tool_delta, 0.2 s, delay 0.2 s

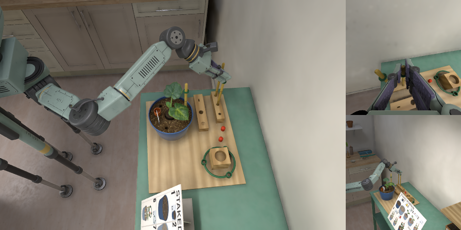R 169 630 528, 77 62 -13, -16 0 -99, 8. Base. Camera 881, -3 87 50, 100 4 0

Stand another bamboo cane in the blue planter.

R518500486500500500492 B500500500
